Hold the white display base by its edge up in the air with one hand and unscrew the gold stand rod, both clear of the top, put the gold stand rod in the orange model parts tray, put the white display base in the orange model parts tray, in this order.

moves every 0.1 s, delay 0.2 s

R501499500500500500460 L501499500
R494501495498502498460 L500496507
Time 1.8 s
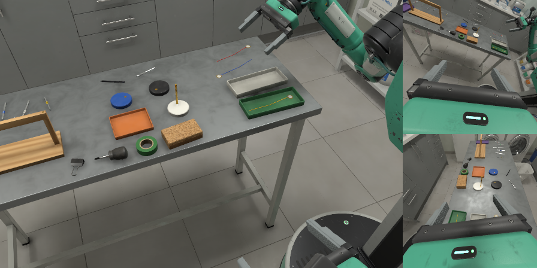C547 R539648478426550455443490582110e648682497 L528625310466548581588487545110e612659240

R483503489494505495460 L497491519
R472506484491507492460 L493487532
R466508480489509490470 L490486542
R463508478488510490500 L489488547
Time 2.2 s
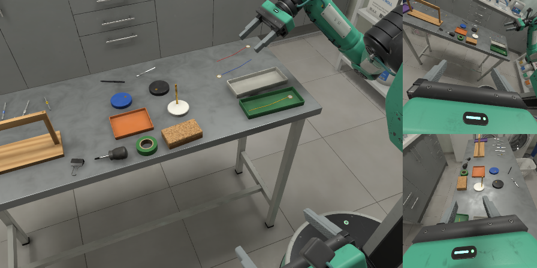C547 R531649474427552455448501585042e642680501 L526622317467548581588487545110e606658243

R463508478488511490500 L490491547
R464507478488511490500 L490494547501500503500
R464507478488511490500 L489499547501500507500e478506527
R465507478488511490500 L488504547502499511500
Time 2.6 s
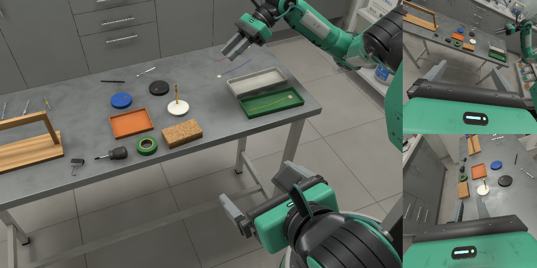C547 R515654464429556457464524590032e626676508 L521619338466548581589488544110e594655252

R467508481489511489500 L488508547503499514500
R469507484489511490500 L488511545504500516500
R470506487489512490500 L489515543504500516500
R473506490490512490500 L489519542503499516500
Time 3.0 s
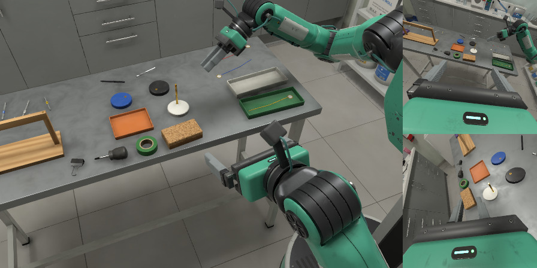C547 R499658456432560458484543589032e609672512 L515622359458538582589503545110e588661264

R478506494491511489500 L490522540503499516500
R483506497493511487500 L490524539503499515500
R489505499497510485500 L490525539503499515500
R492505501500509484500 L490524539503499515500
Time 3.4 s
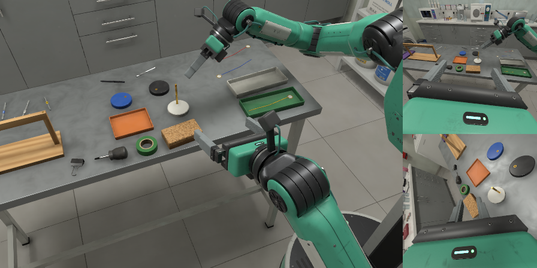C547 R489661453436567461508556583032e596667514 L509632378450524583586522546110e589672276

R494504501501509484500 L490524539503499515500
R494504502501510484500 L491523538503500514500
R495504503501510484500 L492522536503500513500
R496503504502510484500 L493518529502499511500
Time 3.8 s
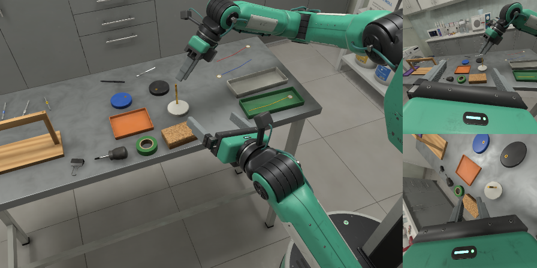C547 R485664454450581470533550580032e584654518 L504643395446509584579538547110e591681289

R496503504502511485500 L495512520501499508500
R497503505503511485500e477463502 L498506510501500505500
R498503507504511485500e477472497 L501502503
R498503509504512486500e479491492
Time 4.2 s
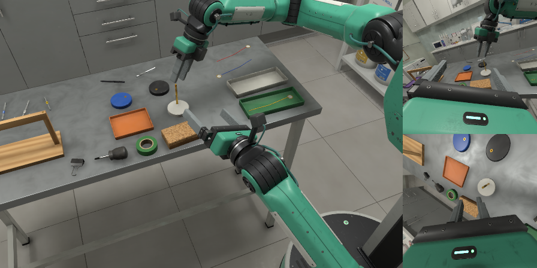C547 R483666456467592480556537575032e574638520 L502649405445500583574547549110e591684296

R499503509504512487500
R499503509505512486500
R499503509506512487500 L501498500
R499503508506512488500e479505485
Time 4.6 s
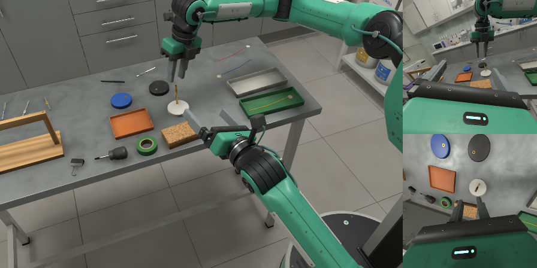C547 R482668460485598491574518565032e565638515 L502649405445500584574547549110e591684296

R500502507505511489500e482497489
R501500505504507493500e487497492
L502499500
hold
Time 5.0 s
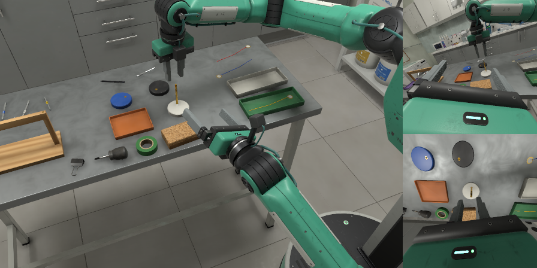C547 R481670463500600500585500553032e558638510 L502649405445500583574547549110e591684296

hold
hold
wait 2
R502498499 L502498499
R503497499 L503498499
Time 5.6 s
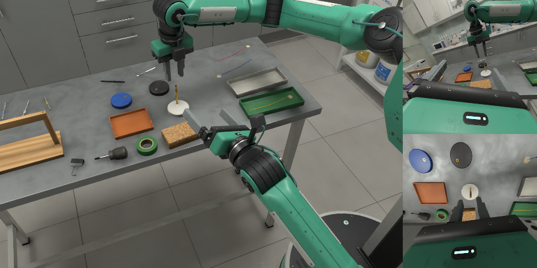C547 R481670463500600500585500553032e558638510 L502649405445500584574547549110e591684296

L503498499
hold
hold
R501501499
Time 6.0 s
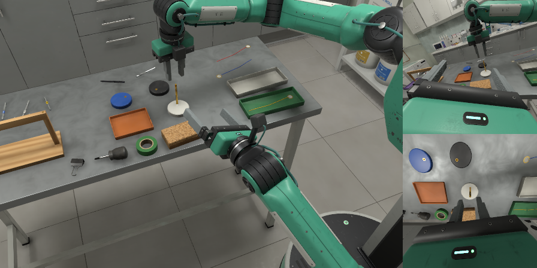C547 R481669463500600500585500553032e558637510 L502649405445500584574547549110e591684296

R502510499e501498501
R503520499500500500492e503493504
R503523500
R502522500
R501519500
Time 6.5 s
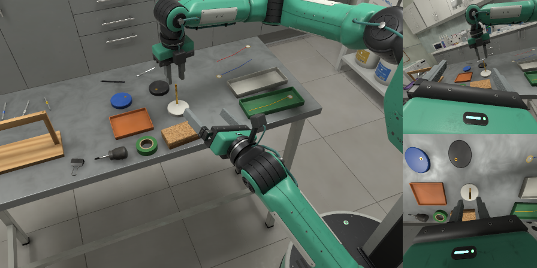C547 R482675463500600500585500553024e560636512 L502649405445500584574547549110e591684296

R501516499
R502508499
hold
R501498500
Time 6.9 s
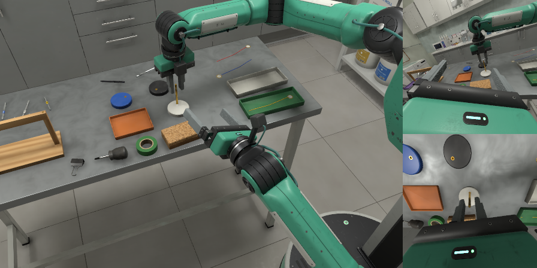C547 R482684463500600500585500553024e561637512 L502649405445500584574547549110e591684296

R501499500500500500476
hold
hold
hold
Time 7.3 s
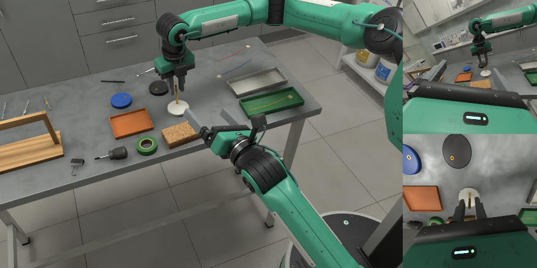C547 R482684463500600500585500553008e561637512 L502649405445500584574547549110e591684296

hold
hold
R502485499500501500500
R502469499500503500500
R502456499500507501500
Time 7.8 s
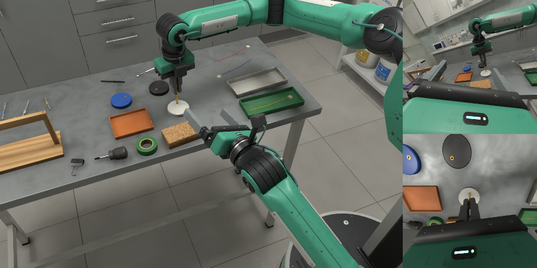C547 R482682463501600500585500553005e560637512 L502649405445500584574547549110e591684296

R503451497500510501500
R506455492499511501500e492490497
R509464486498511502500e495490499
R511473482496512505500e501490503
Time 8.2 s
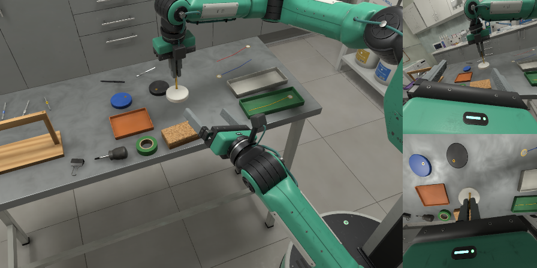C547 R482663461499600500591501541005e558633512 L502649405445500584574547549110e591684296

R512477478494513508500
R515479474493514508500 L502498500
R517481470492515508500
R517482468491515508500
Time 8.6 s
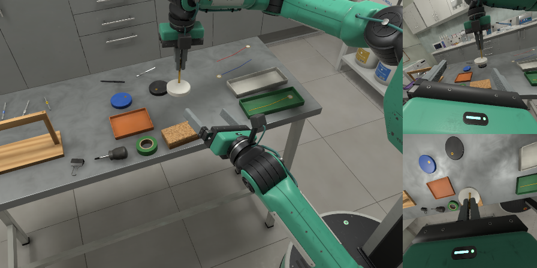C547 R487653452489599493597512522005e560628514 L502649405445500584574547548110e591684296

R518482468490514508500
R518481468490514507500
R518481468489514507500
R517481468489513507500
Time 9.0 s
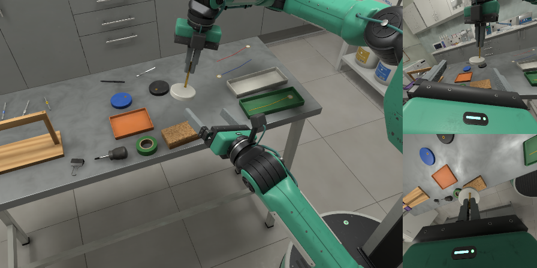C547 R494646438475596484597525498005e562626516 L502649405445500584574547549110e591684296

R517482470489512506500
R514485475491510505500
R511489482493507503500
R506494490496504502500
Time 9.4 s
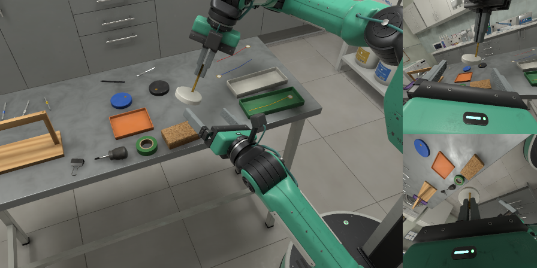C547 R501639426463590476592531476005e561628514 L502649405445500584574547549110e591684296

hold
hold
R502498500
hold
hold
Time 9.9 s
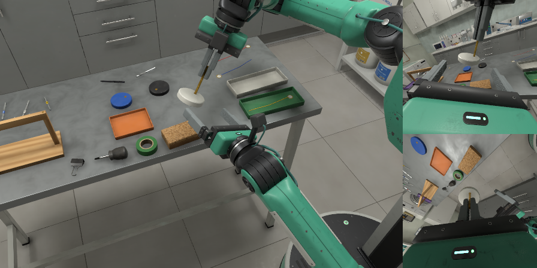C547 R502638424461588474591531471005e560628514 L502649405445500584574547549110e591684296

L495499507500500500482
L489499516500500500474
L486499521
L485498521
L487498519
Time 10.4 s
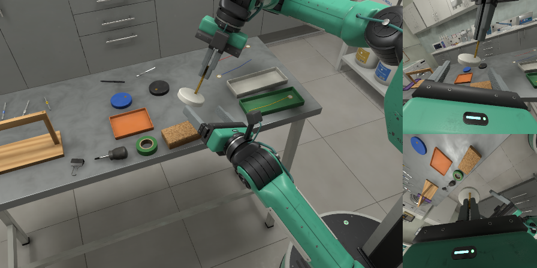C547 R502638424461588474591532472005e560628514 L498649411445500584574547548084e587681301

L489499517
L492499514
L494499511
L497499506
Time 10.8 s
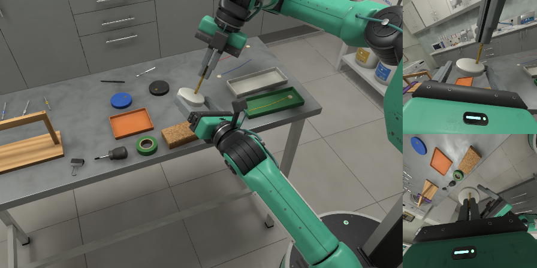C547 R502638424461588474591532472005e560628514 L492649418445500584574547548084e583677308

hold
L502498499
L502498499500500500460
L502498499500500500460
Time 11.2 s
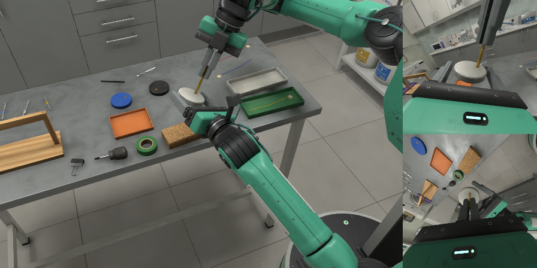C547 R502638424461588474591532472005e560628514 L491649421445500584574547548084e582676310

L502498499500500500460
L502498499500500500490
L502498499500500500490
L502498499500500500490
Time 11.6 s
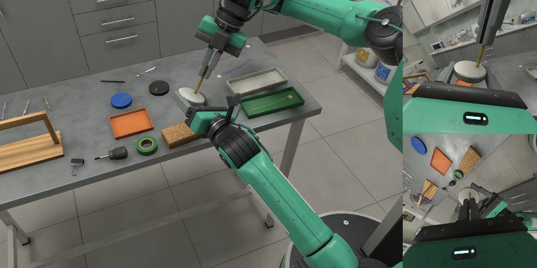C547 R502638424461588474591532472005e560628514 L491649421445500584574547548069e582676310

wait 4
R501499500509480506500
R501498500519459512500
R502498500522452515500 L502498500501500500500
R502498499522452515500 L502499499
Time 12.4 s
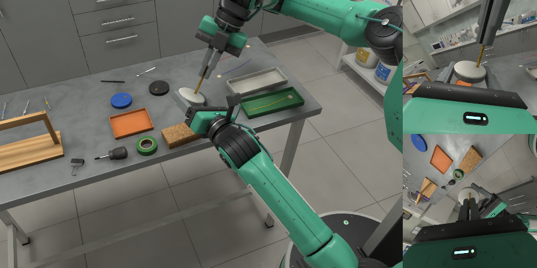C547 R502638424461588474592539494005e560627514 L491649421445501583574547548069e582676310

R502498499523451515500
R501498499523451514500
R501498500522451514500
R502498500522451515500
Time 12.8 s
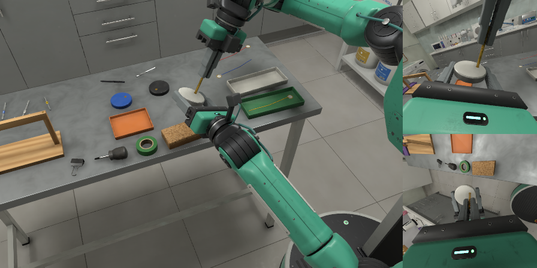C547 R502638424461588474558545568005e560627514 L491649421445500583574547549069e582676310

R502498500522451515500
R502497499522452514500
R501497499522452514500
R501498499522452515500
